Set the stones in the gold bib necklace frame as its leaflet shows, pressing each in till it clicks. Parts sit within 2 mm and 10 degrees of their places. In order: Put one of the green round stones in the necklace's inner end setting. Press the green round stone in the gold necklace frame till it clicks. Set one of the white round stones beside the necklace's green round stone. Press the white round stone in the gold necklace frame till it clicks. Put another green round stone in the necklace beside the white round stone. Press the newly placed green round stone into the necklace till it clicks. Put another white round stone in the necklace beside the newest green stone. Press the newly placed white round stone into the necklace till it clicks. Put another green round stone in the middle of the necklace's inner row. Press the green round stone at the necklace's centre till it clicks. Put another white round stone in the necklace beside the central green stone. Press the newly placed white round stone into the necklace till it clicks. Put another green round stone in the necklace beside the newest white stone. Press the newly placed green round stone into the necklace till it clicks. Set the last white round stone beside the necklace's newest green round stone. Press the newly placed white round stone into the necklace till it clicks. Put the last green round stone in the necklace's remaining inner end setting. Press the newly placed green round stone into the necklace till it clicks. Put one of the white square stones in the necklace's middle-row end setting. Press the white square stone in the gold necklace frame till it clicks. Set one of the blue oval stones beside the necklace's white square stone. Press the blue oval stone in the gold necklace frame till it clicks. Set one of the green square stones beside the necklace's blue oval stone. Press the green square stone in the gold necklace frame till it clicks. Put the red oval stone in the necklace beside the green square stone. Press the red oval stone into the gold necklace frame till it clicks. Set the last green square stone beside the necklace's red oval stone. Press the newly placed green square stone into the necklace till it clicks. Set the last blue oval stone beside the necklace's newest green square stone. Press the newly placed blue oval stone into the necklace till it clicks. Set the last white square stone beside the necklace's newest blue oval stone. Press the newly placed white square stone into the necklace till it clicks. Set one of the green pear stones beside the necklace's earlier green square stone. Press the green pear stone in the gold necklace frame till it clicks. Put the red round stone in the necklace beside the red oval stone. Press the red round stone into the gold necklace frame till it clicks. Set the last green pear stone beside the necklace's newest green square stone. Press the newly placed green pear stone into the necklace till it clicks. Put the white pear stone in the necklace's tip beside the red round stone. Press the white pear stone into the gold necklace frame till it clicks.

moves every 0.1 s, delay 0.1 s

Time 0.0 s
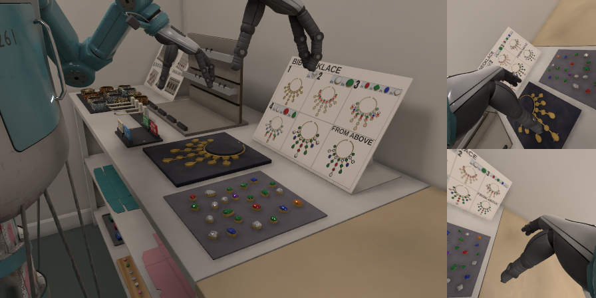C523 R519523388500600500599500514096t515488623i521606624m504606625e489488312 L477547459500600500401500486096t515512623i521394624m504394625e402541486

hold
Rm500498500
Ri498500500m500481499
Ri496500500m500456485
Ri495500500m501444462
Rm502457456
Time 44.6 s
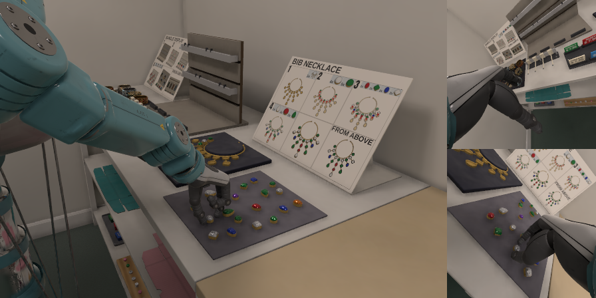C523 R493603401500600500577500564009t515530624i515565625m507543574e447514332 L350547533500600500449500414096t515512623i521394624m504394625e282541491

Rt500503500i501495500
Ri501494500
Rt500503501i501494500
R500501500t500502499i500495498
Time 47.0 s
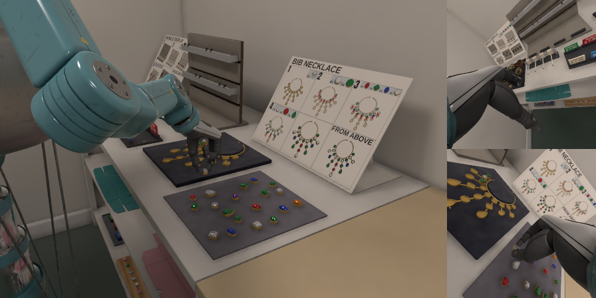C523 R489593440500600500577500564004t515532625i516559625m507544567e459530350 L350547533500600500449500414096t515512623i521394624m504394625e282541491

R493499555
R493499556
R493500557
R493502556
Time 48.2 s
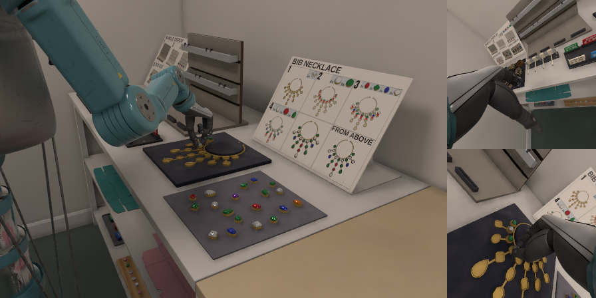C523 R482597491500600500577500564001t516535624i516558626m507544567e455550402 L350547533500600500449500414096t515512623i521394624m504394625e282541491

hold
hold
R500502500
R499504501
R499505501
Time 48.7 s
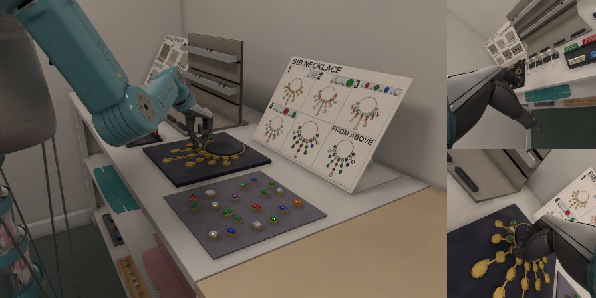C523 R482598491500600500577500564001t516535624i516558626m507544567e455550402 L350547533500600500449500414096t515512623i521394624m504394625e282541491

R500504500
hold
hold
R500501500
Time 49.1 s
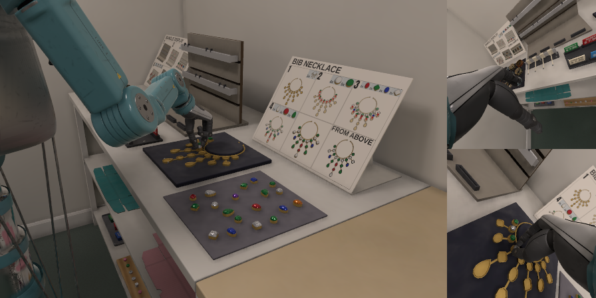C523 R482599491500600500577500564001t516535624i516558626m507544567e455550402 L350547533500600500449500414096t515512623i521394624m504394625e282541491

hold
Rt500504499i500495499
Rt500501500i500498500
R500502500t500499500i500501500
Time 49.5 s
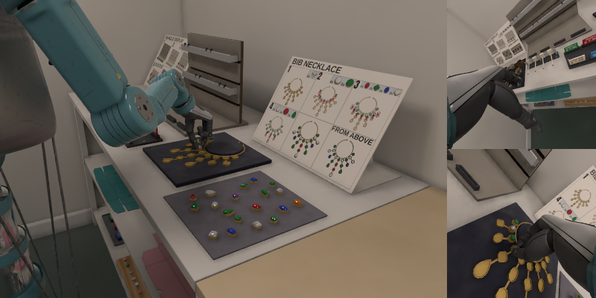C523 R482599491500600500577500564001t516535624i516559626m507544567e455550402 L350547533500600500449500414096t515512623i521394624m504394625e282541491

Rt500498500
Rt500498500i500502499
R500500499t500497500i500502500
R500499500t500494500i499506500m500500501
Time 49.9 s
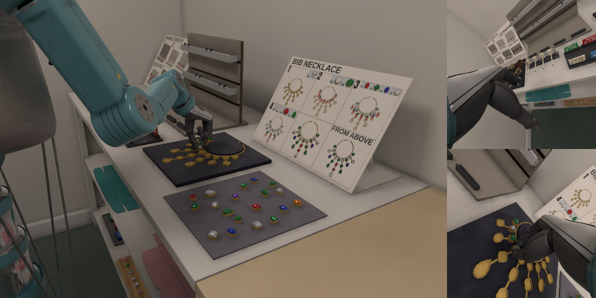C523 R482600491500600500577500564004t516533624i516560626m507544567e454550402 L350547533500600500449500414096t515512623i521394624m504394625e282541491

R500495500t500492500i500507500m500499503
R501492501t500495500m500498504
R504491502i500502500m500498504
R507493505t499501500m499500502
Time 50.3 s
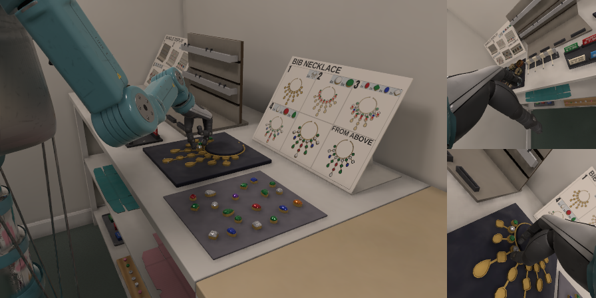C523 R482598491500600500577500564013t516526625i516567626m507543569e455550402 L350547533500600500449500414096t515512623i521394624m504394625e282541491

R509496508m499500502
R510499508e507495509
R507502506m500501502
R503505502
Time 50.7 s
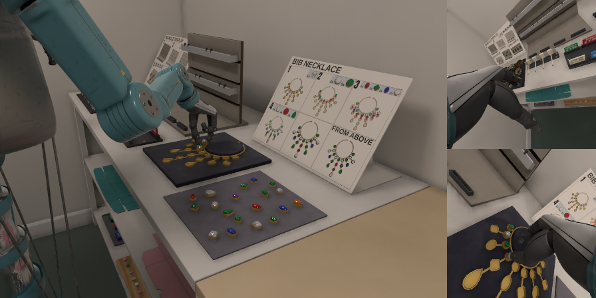C523 R486596494500600500577500564013t515527625i516567626m506542572e457549405 L350547533500600500449500414096t515512623i521394624m504394625e282541491

R499506500
R499506500m500501501
R500506499m500501501
R500506499t501499500
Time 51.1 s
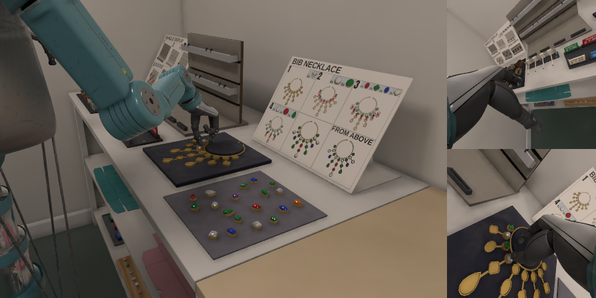C523 R486597494500600500577500564013t514527624i516567626m506543573e457549406 L350547533500600500449500414096t515512623i521394624m504394625e282541491

hold
Ri500500499
hold
Rt502500500
R500504499
R500499499500499499500
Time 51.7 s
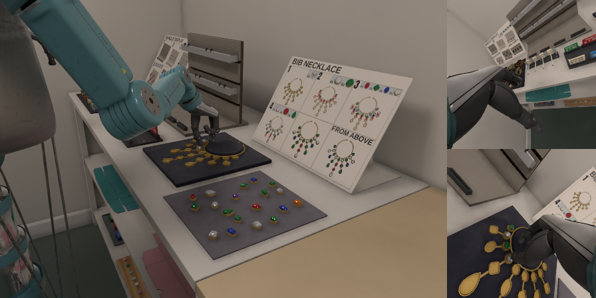C523 R486598494499600500577500564013t514527624i516567625m506544574e457548406 L350547533500600500449500414096t515512623i521394624m504394625e282541491

R500492497500498499500
R504486484500498500500
R508485468500498500500t499500500
R511489454500498500500
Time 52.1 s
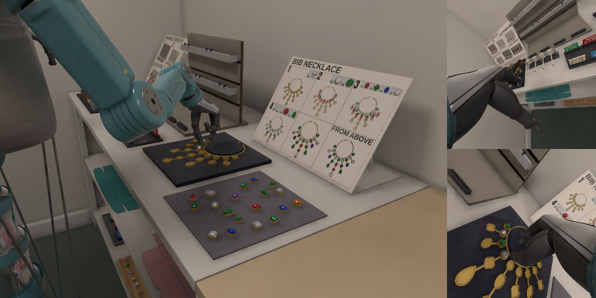C523 R488594490500600500575500566014t516527624i516567625m506544574e459548403 L350547533500600500449500414096t515512623i521394624m504394625e282541491

R513494448500497500500
R514497445
R513498445500498500500
R513499445500498501500
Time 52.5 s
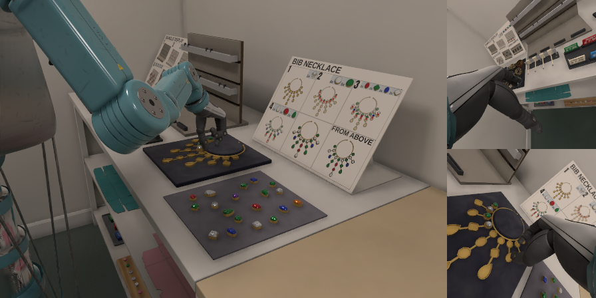C523 R493591468500600500573500568013t515527624i516567625m506544574e463544381 L350547533500600500449500414096t515512623i521394624m504394625e282541491

R513500445500498501500e510467448
R513501445499498500500
R513502445499497500500
R514503446500497500500
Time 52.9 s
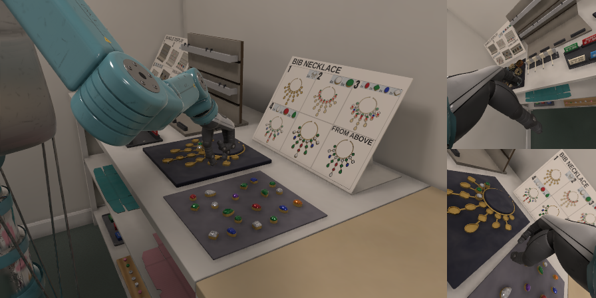C523 R498591444500600500571500571013t515527624i516567625m506544574e466531358 L350547533500600500449500414096t515512623i521394624m504394625e282541491

R513503446500498500500
R513505445499498500500
R513506445499498500500
R513508448499498500500
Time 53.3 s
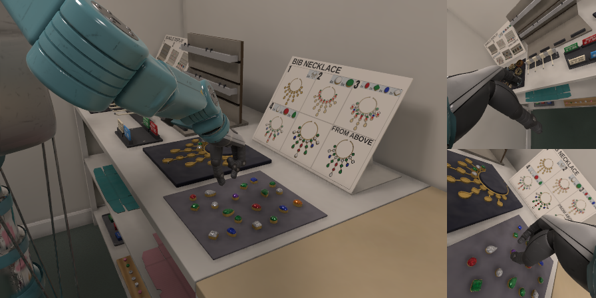C523 R503593421500600501568500573013t515527624i516567625m506544574e465515342 L350547533500600500449500414096t515512623i521394624m504394625e282541491

R511509452499498500500
R509508463500498500500e495486491
R506507475500498500500e495493494
R503504487e496499497
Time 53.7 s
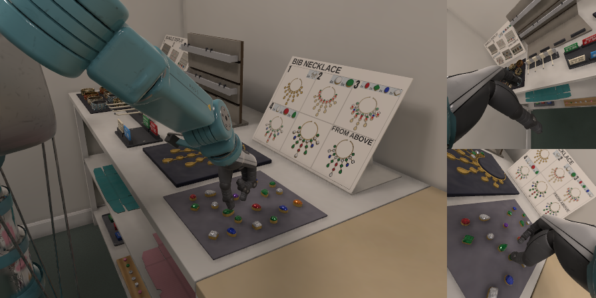C523 R507596403500600501566500576013t515527624i516567625m506544574e462504336 L350547533500600500449500414096t515512623i521394624m504394625e282541491

R501502495e498501499
Re499502500
hold
hold
R500510500
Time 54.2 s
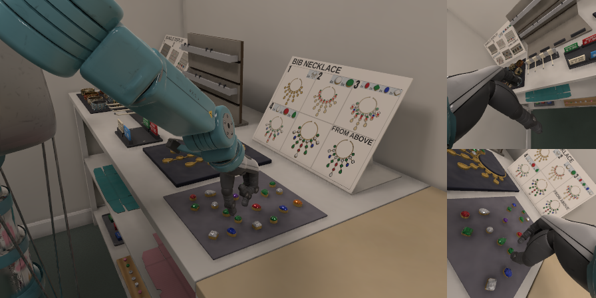C523 R508597401500600500565500576013t515527624i516567625m506544574e461504335 L350547533500600500449500414096t515512623i521394624m504394625e282541491

R500518500500499500500
R500517501
R500511500
R500506500
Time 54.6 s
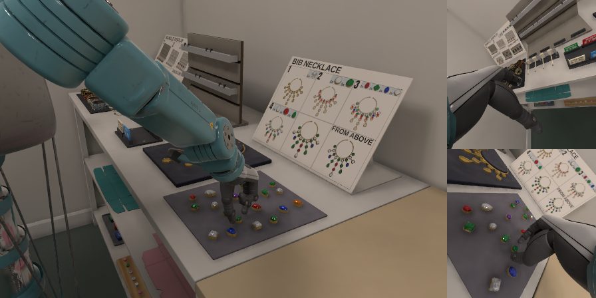C523 R508602401500600500564500577013t515527624i516567625m506544574e462507337 L350547533500600500449500414096t515512623i521394624m504394625e282541491

hold
Rt500501500
Rt501507499i500495499m500500499
Rt501512497i501489497m500500497
